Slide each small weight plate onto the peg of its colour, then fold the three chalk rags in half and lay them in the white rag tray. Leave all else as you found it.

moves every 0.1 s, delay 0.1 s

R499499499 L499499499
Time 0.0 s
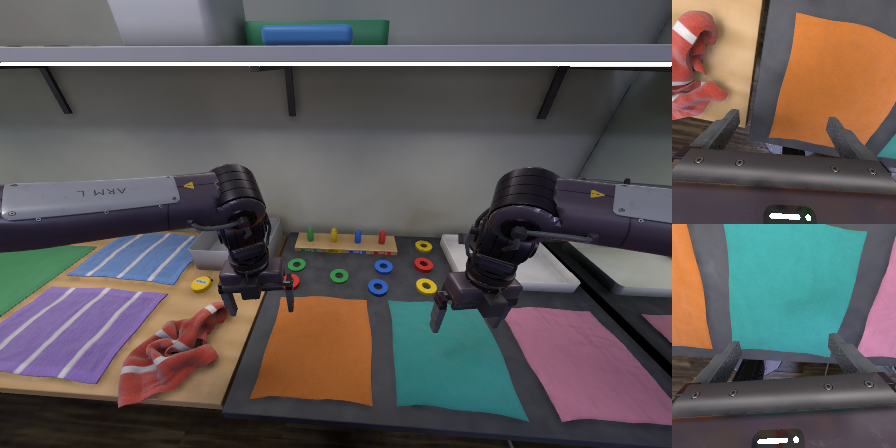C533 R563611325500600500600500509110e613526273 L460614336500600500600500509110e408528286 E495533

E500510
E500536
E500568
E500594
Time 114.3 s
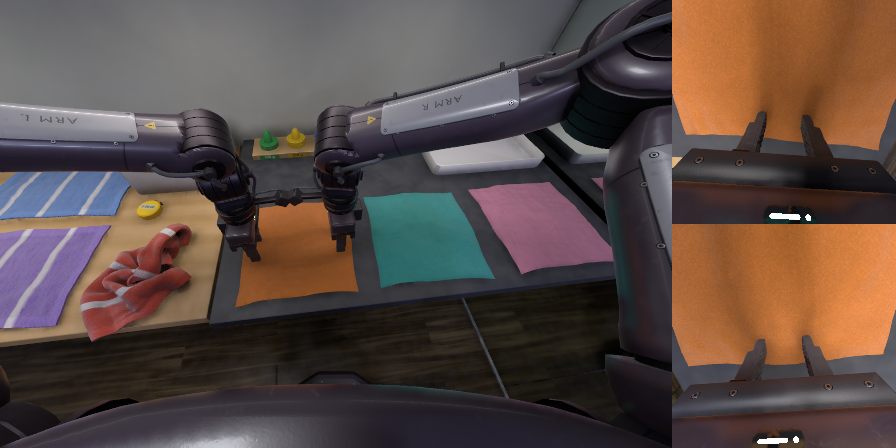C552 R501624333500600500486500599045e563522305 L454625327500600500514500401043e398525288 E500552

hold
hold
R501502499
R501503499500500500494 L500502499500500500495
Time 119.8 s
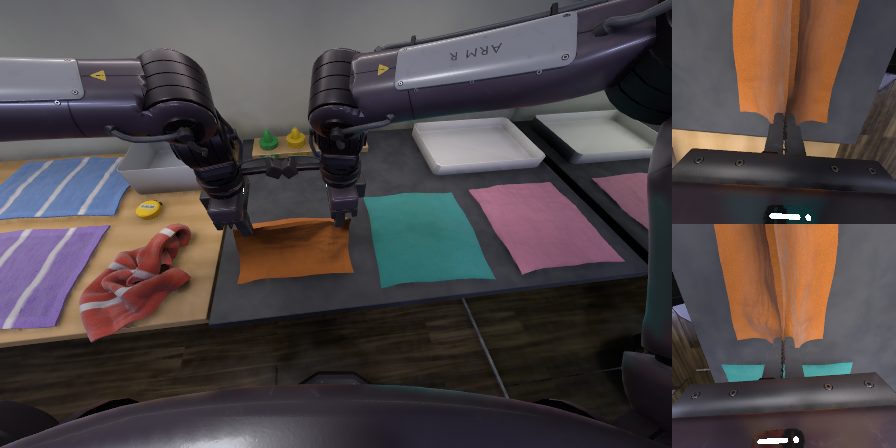C552 R501606333500600500485500599002e566514300 L454605326500600500514500401002e397518282 E500552

R501478499 L501478499e507483493
R501478499 L500478499e506486493
R501477499 L501477499e505489494
R501477499 L501477499e506487493
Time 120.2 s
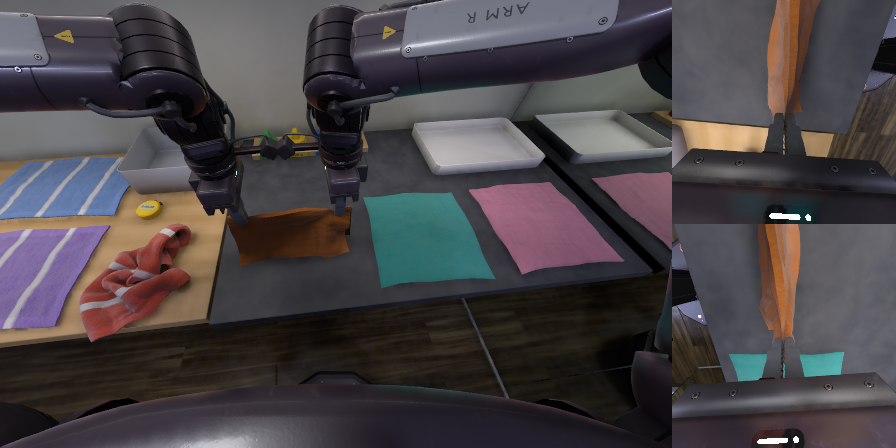C552 R501596333500600500486500599002e566509297 L453596326500600500514500401002e398511278 E500552

R501478499e495487491 L501478499e508484492
R501481499e494484489 L501481499e507487494
R501484499e495488491 L501484499e505492497
R501488499 L500488499
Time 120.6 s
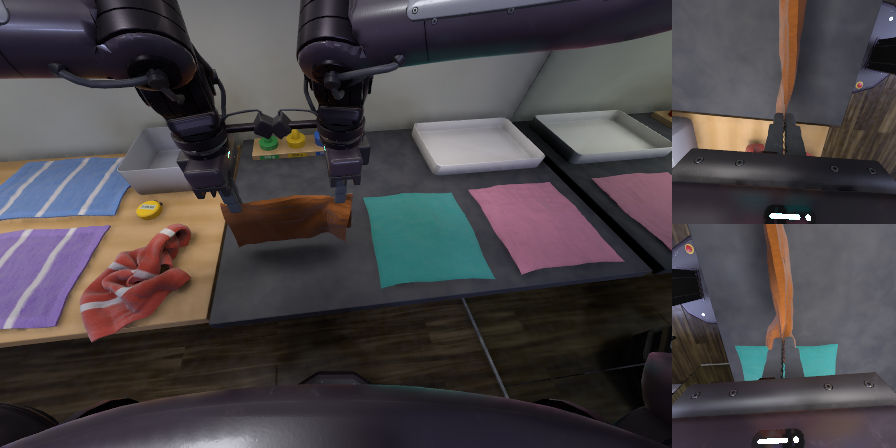C552 R501587333500600500485500599002e564503292 L454587326500600500514500401002e400505275 E500552

R501492499 L500492499
L501496499
hold
hold
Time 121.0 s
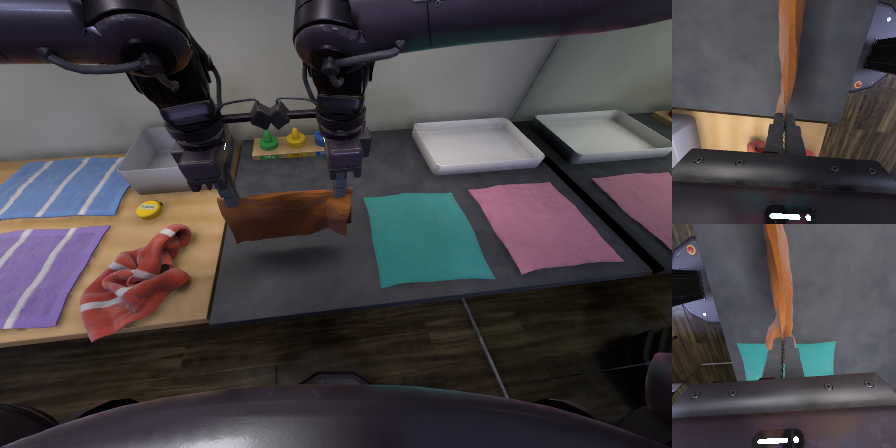C552 R501584333500600500486500599002e564501290 L454584326500600500514500401002e401504273 E500552

hold
hold
hold
hold
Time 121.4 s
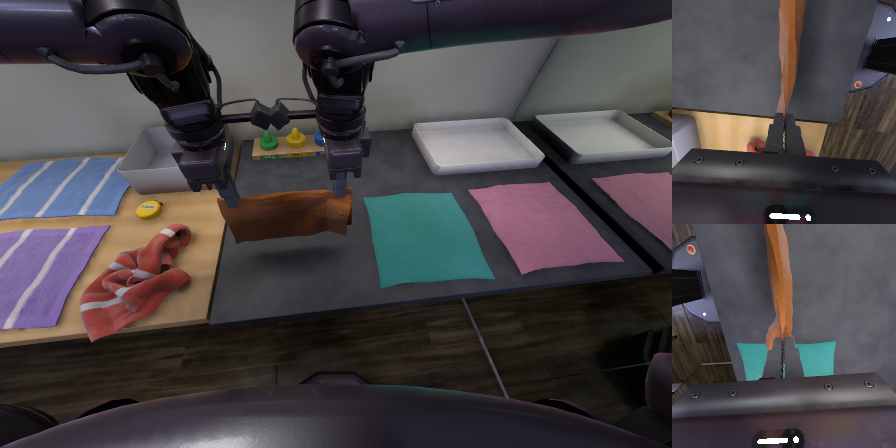C552 R501584333500600500485500599002e564501290 L454584326500600500514500401002e401504273 E500552

hold
hold
hold
hold
R504499505502500500500 L504499503501499500500
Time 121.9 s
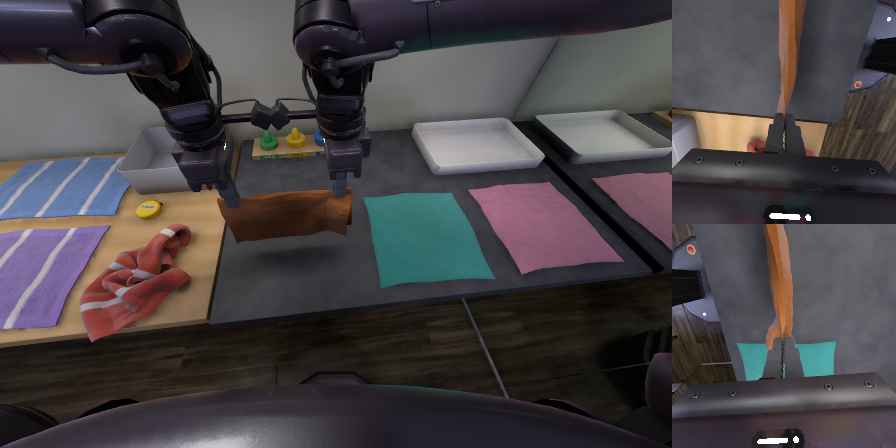C552 R501584333500600500485500599002e564501290 L454584326500600500514500401002e401504273 E500552

R507499512503499500500 L508499509503498501500
R511499519504497501500 L512499514504497501500
R514499524506496501500 L515499518506497501500
R515499527507497501500 L516499521507497501500
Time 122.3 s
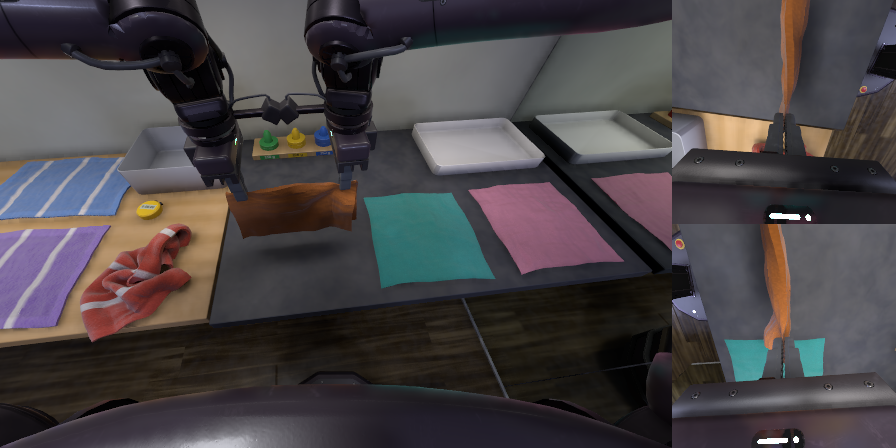C552 R505584340499600505482495598002e565501291 L457584332499600505518505402002e404504276 E500552

R515499528507497501500 L517498521507496501500
R514499529507496502500 L517498521507496501500
R514498528507496502500e504502501 L517499521507496501500e521497511
R515498529507496501500 L517499522507496501500
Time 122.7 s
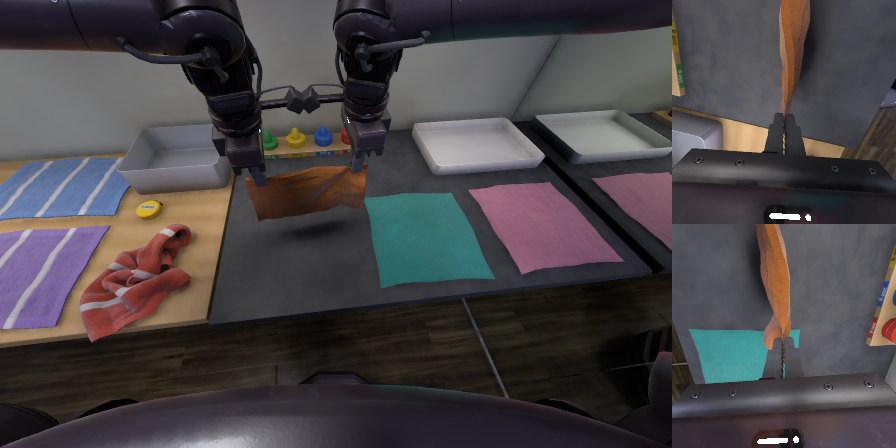C552 R510584353496599514477485596002e568502291 L464584341497599515523515404002e411503281 E500552

R514498528507495501500 L516498521507496501500
R514498528507496501500 L516498522507496501500
R515499529507496501500 L516499522507496502500
R514499529508496501500 L516499521507496501500
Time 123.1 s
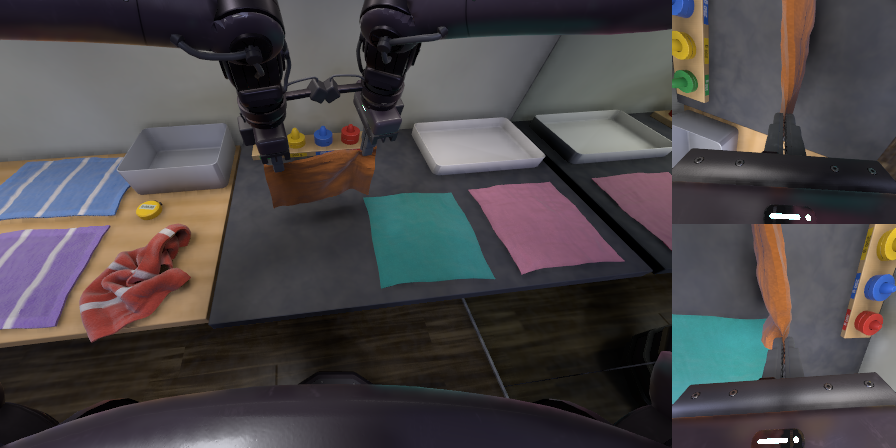C552 R517583366494597524472475593002e570503291 L471583352494597524528525407002e419502285 E500552

R514498528507496502500 L516498521507496501500
R513497528507496502500e507512508 L516498521507495501500
R514498528507496501500e506514509 L516498521507496501500
R514499528507496501500e506516510 L516498522507496501500
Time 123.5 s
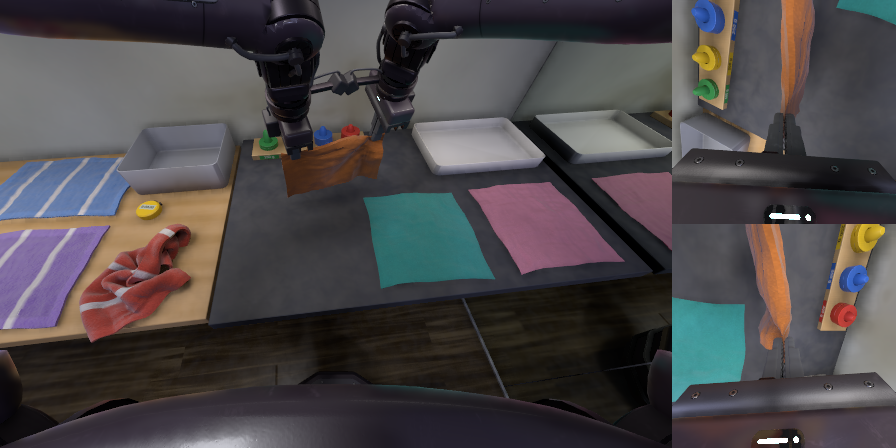C552 R523583379490594533467465588002e573507293 L478583362490594533534534412002e429503290 E500552

R514498528507496501500e505515509 L516499521507496501500
R514498528507497501500 L516499521507496501500
R513498527507496501500 L515498520507496501500
R511498523506496501500 L512498517506497501500
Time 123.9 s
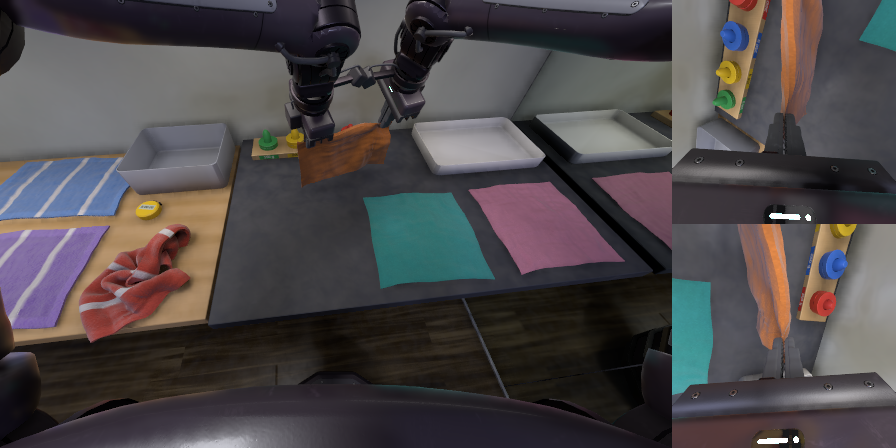C552 R529583392486590541462456582002e575512296 L486583372486590541538543418002e439505293 E500552

R509498519506497501500e501514508 L510498514505497501500e522505504
R506498514e501514507 L507498510504498501500
R505499509503499500500e498509506 L505498507503499501500
R501498504
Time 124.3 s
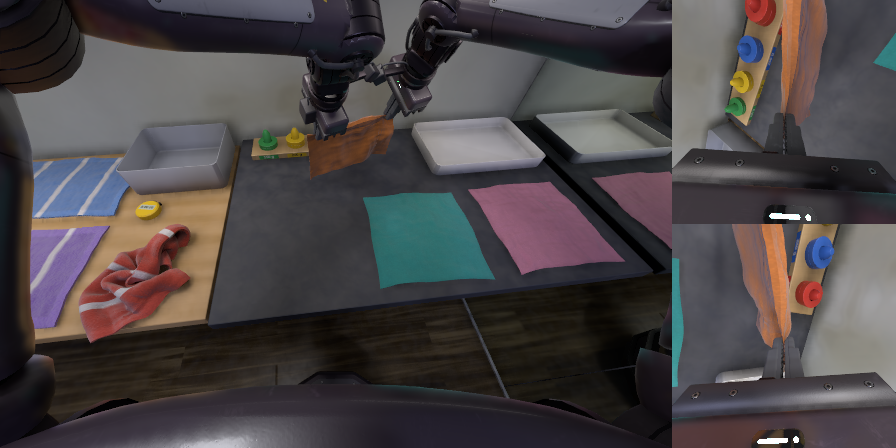C552 R532582400483587547460451577002e577517298 L490582378483587547540549423002e448506294 E500552

R500499500501500500500
R499499499
L499499499
hold
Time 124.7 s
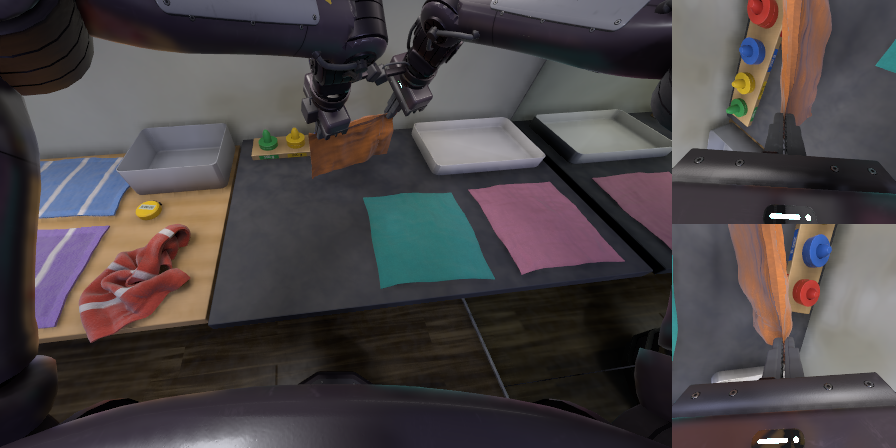C552 R533582401483586548459450576002e577517299 L490582378483586547540550423002e449507295 E500552

L499500499500499500500
hold
R499499498
R498499498
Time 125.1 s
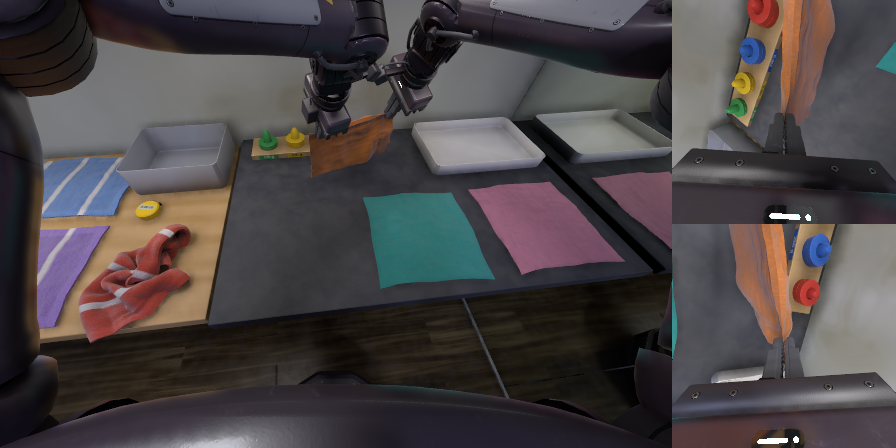C552 R533582401483586548459450576002e577517299 L490582379482586547541550424002e450507295 E500552

L499499498
hold
R499499499
hold
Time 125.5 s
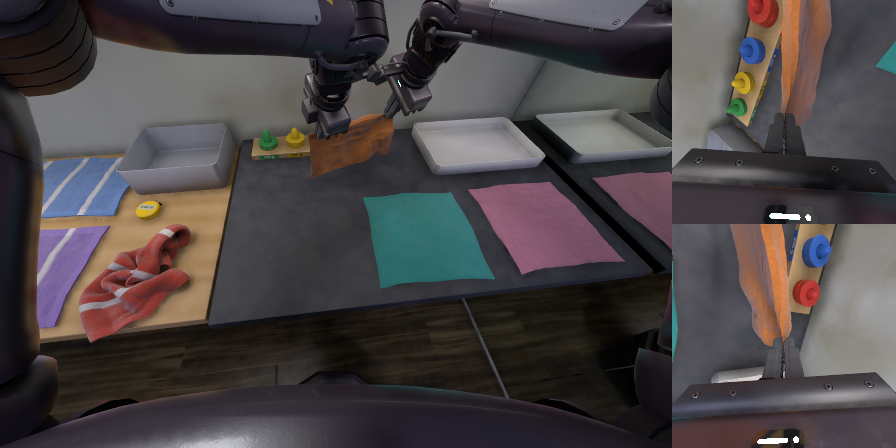C552 R532582401483586548459450576002e577517299 L490582379482586547541550424002e450507295 E500552

hold
hold
hold
hold
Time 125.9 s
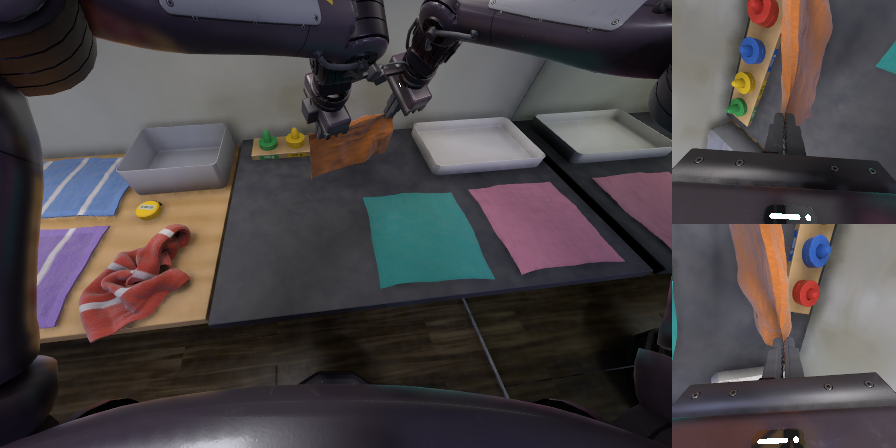C552 R532582401483586548459450576002e577517299 L490582379482586547541550424002e450507295 E500552

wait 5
B501499499
B506498496
B512495491
B519492486
B526490481
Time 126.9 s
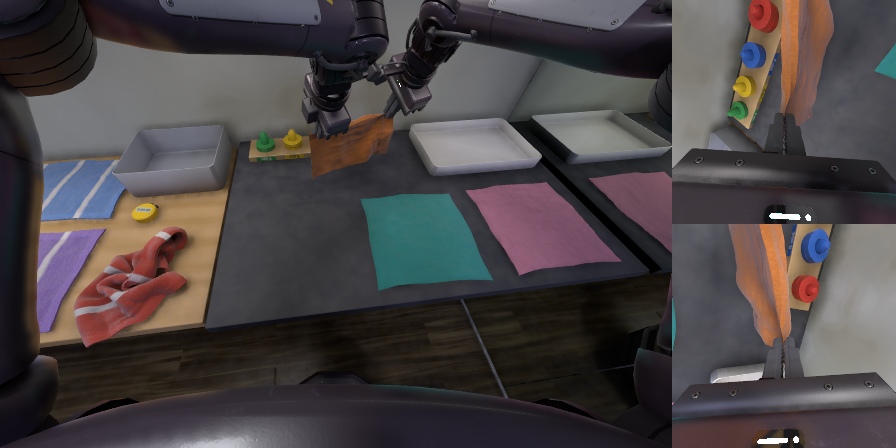C552 R533582402483586548459450576002e577517300 L490582379482586547541550424002e450507296 E500552

B531488477
B535485473
B539483471
B542482468
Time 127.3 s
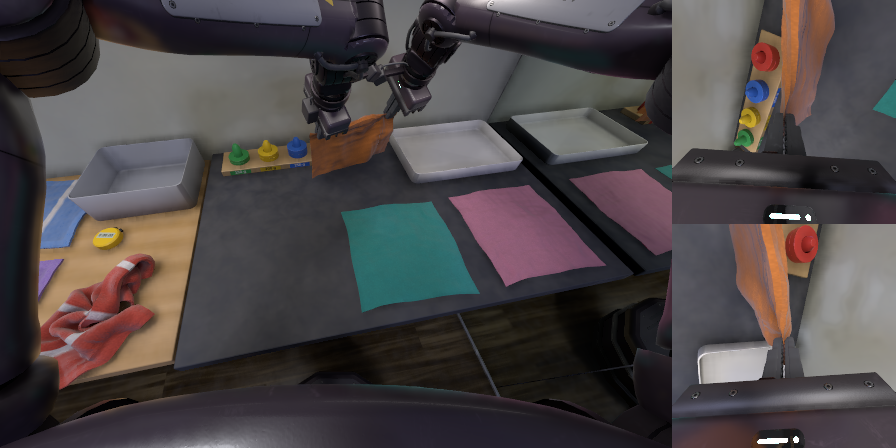C552 R533583402483586547459450576002e577518299 L490583379482587547541550424002e450507295 E500552

B543481467
B544481466
B544481466
B543481467
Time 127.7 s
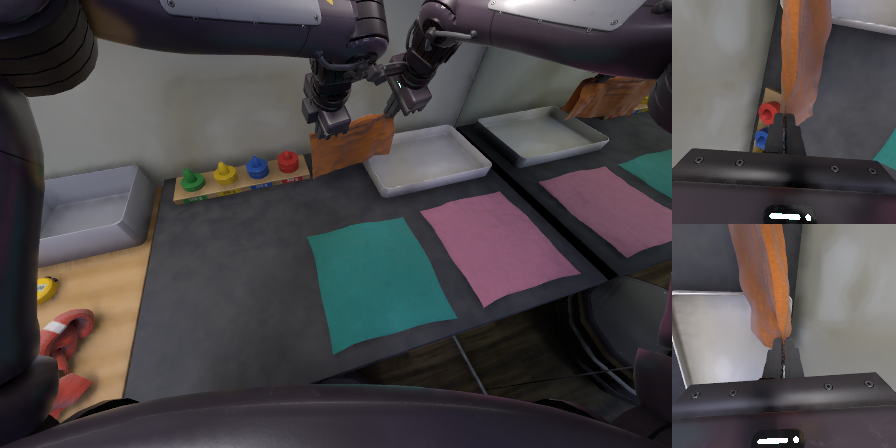C552 R532583401483586548459450576002e577517299 L490582379482587547541550424002e450507295 E500552

B541482469
B538484471
B534486474
B529488478
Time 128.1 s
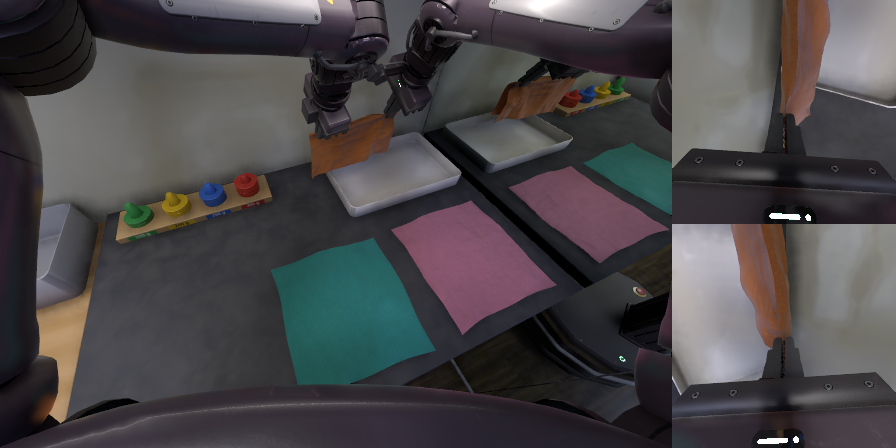C552 R532583401483586548459450576002e576517298 L490582378482587547541550424002e449507294 E500552

B524490482
B518493487
B511496492
B505498496
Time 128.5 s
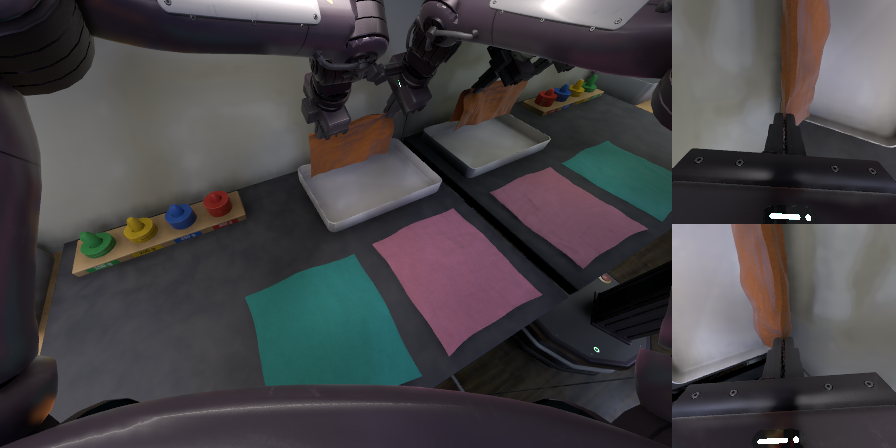C552 R532583401482586548459450576002e576517298 L490582378482586547541550424002e449507294 E500552

R498498497
hold
hold
hold
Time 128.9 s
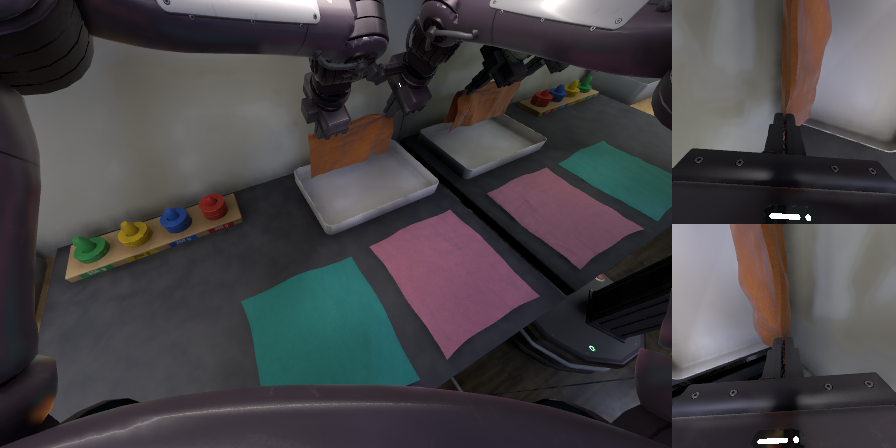C552 R532582401483586548459450576002e577517299 L490582378482586547541550424002e449507295 E500552

R500500500
L499499499
hold
hold
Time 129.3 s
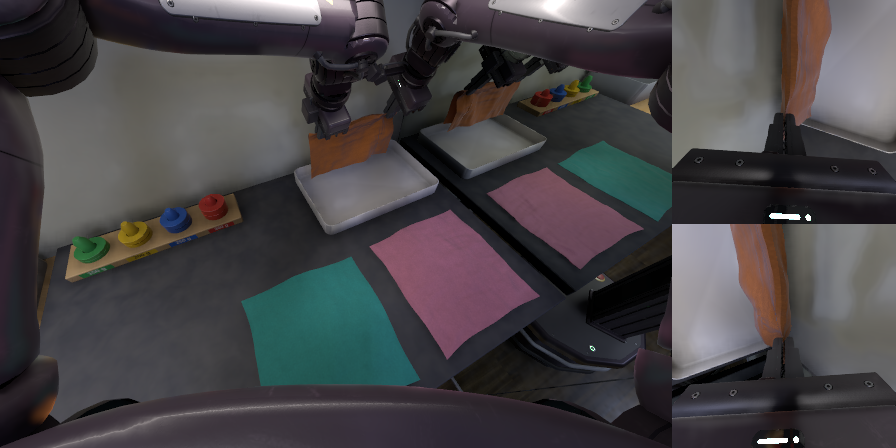C552 R532582401483586548459450576002e576517299 L490582379482586547541550424002e450507295 E500552

R499499498
hold
hold
hold
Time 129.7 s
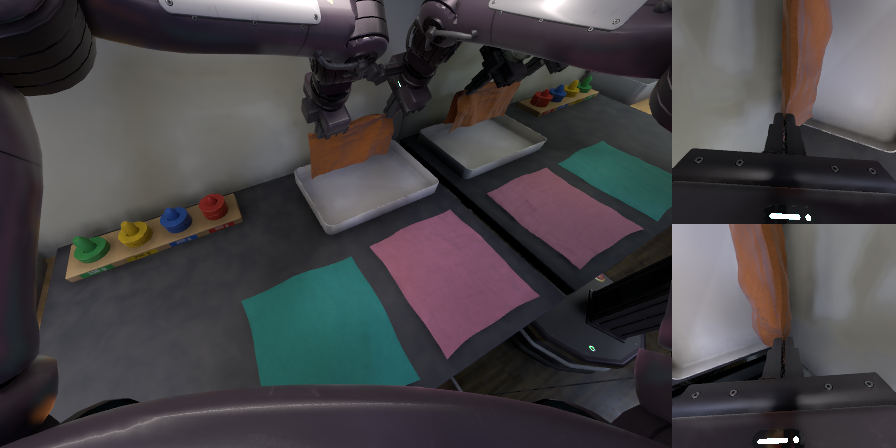C552 R532582401483586548459450576002e577517299 L490582379482586547541550424002e450507295 E500552

hold
hold
hold
hold
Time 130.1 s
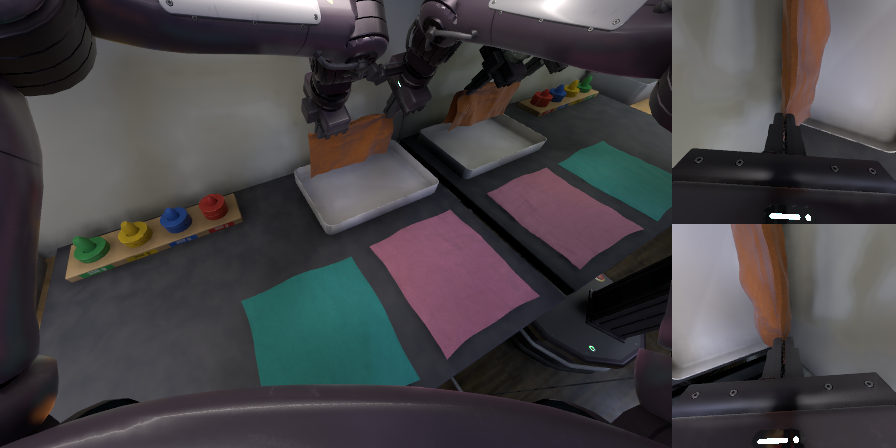C552 R532582401483586548459450576002e577517299 L490582379482586547541550424002e450507295 E500552

hold
hold
hold
hold
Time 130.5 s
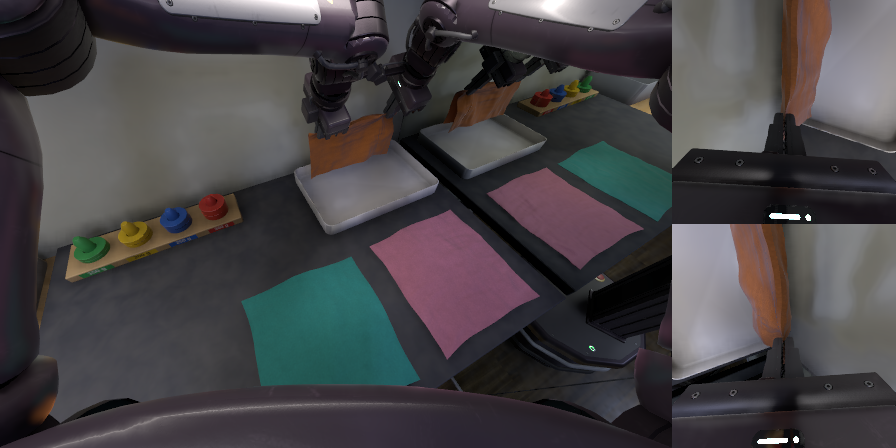C552 R532582401483586548459450576002e577517299 L490582379482586547541550424002e450507295 E500552

hold
R499501501501500500500 L498501501501500500500
R498503504501500501500 L497504503502500501500
R496506506502500501500 L496506507502500501500
R495508508503500501500 L495508509502501501500
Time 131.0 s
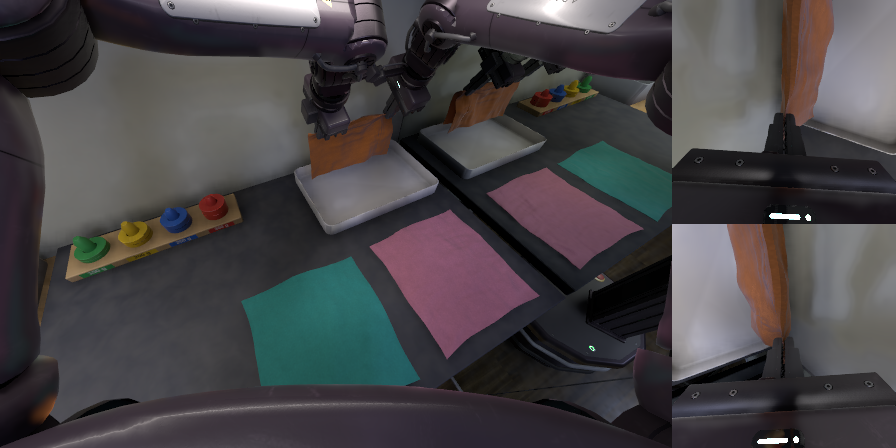C552 R532583403482586548459449576002e576518299 L490583380482586548541551424002e450508295 E500552

R495509510503500502500 L494509510503501502500
R495509510503500502500 L493509510504500502500
R496508506503500502500 L496509507503500501500
R498509502503501501500 L498509502503500501500
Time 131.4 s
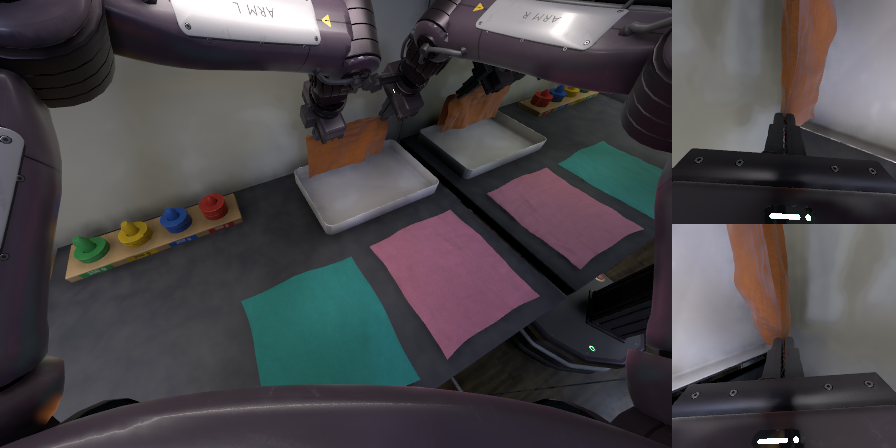C552 R530587407480583552460445574002e575522301 L488587384480583552539555426002e450510297 E500552

R501509497 L500509497
R503509492500500500500 L502509493500500500500
R505509489 L504510490
R505510488499500500500 L504510488499500500500
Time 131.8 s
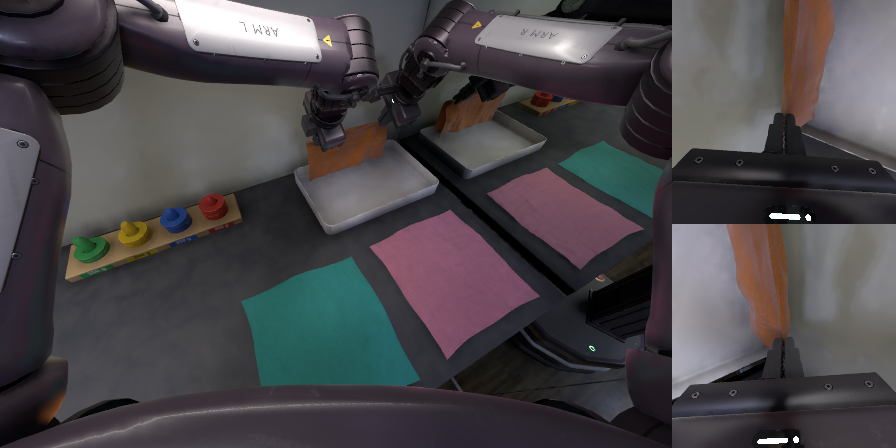C552 R531592407480582554461443573002e578524301 L488592384479582553539557428002e450512298 E500552

R506510488498500499500 L505510487498500499500
R506510488498500499500 L505510487
R505510488498500499500 L504511488498500499500
R505511488497500498500 L504511488497500499500e502504502
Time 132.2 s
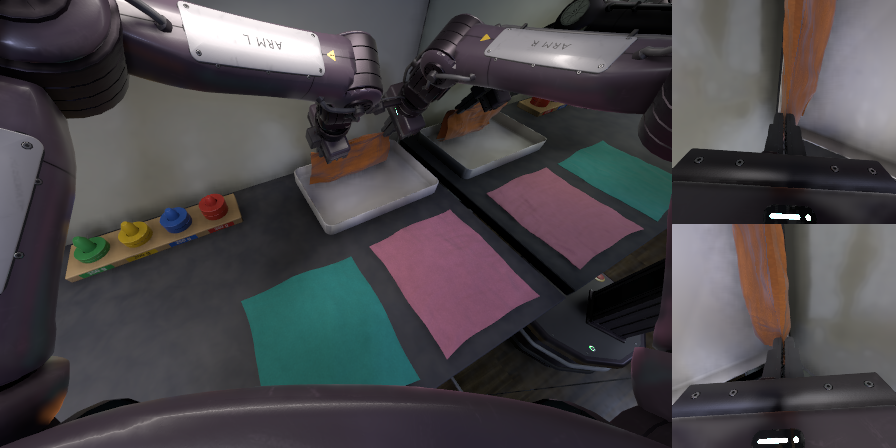C552 R533597402480583552461445574002e583525300 L491596379480583552539555426002e450513299 E500552

R505511488497500498500 L505511488497500498500e502503502
R505511488497500498500 L505511488497500498500
R505511488497500498500 L504511488497500498500
R505511488497500498500 L504511488497500499500
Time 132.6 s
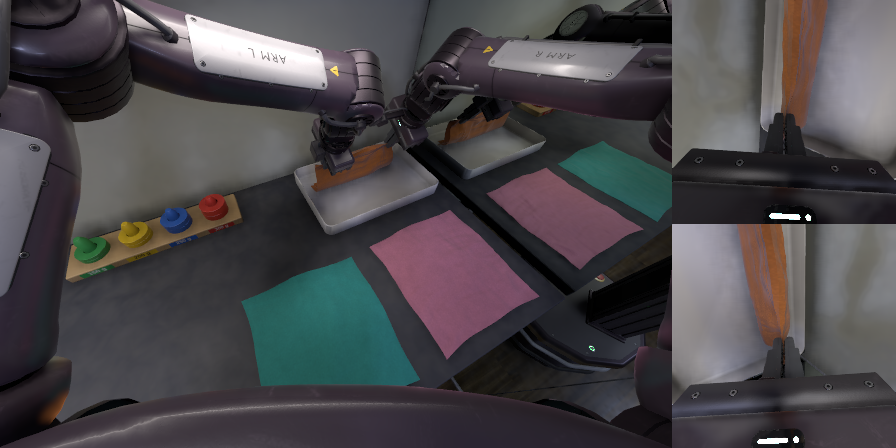C552 R536602397482586548459449576002e585525299 L493602375482586548541551424002e450514300 E500552

R505511488497500499500 L505511488497500499500
R506511488497501499500 L505511488497500498500
R505511488497501498500e503508501 L505511488497500498500
R505510488497500498500e503509502 L504511488497500498500
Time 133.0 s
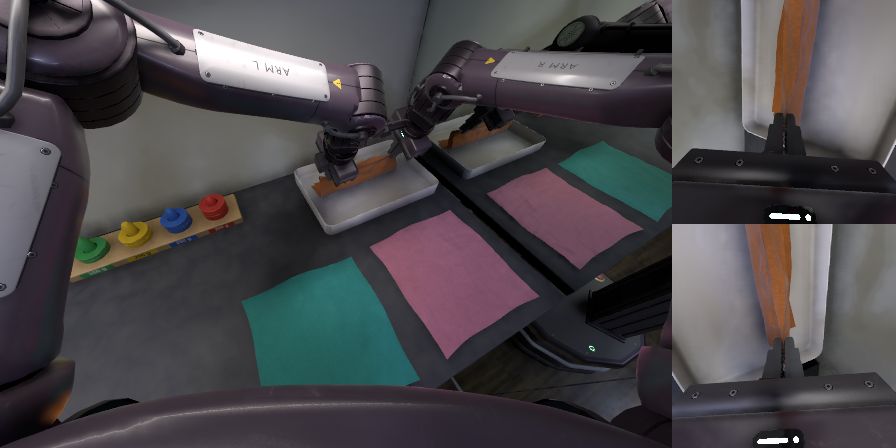C552 R538607392484588544459454578002e587526299 L496607370484588544542546422002e450516301 E500552

R505510488497500498500 L505511488497501499500
R505511488497500498500 L505511488497501499500
R505511488497500498500 L505511487497500498500
R505510488497500499500 L504511488497500498500
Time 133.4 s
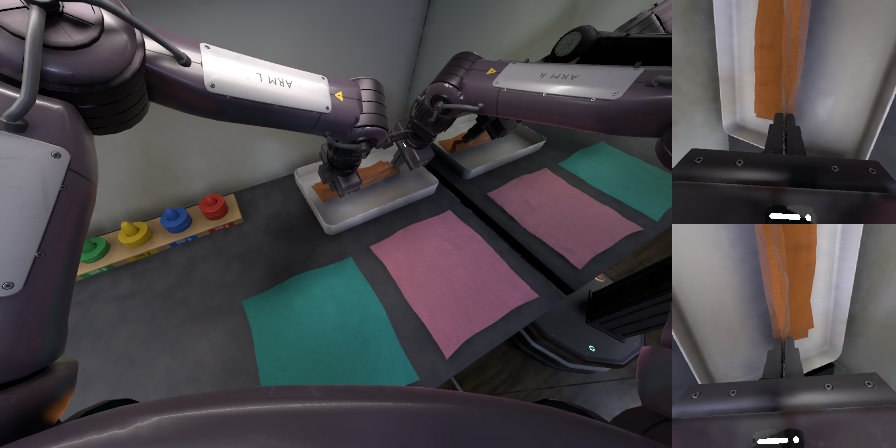C552 R541613387487591540457459580002e589528299 L498612365486591540542542420002e450518302 E500552

R505511488497500499500 L504511488497500498500
R505511489497500498500 L505510488497500498500
R504509490498500498500 L504509490497500499500
R503507491498500498500 L503508491498500499500
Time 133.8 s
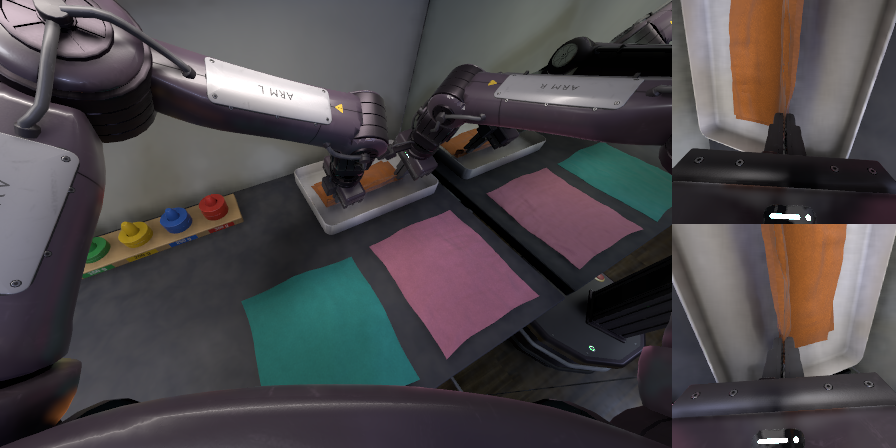C552 R543618383488593536456463582002e591530298 L501618360489593536544537418002e449521303 E500552

R503505493 L502505493499500499500
R501503495 L501503495499500499500e503501500
R500501497499501500500
R500500498 L499500498
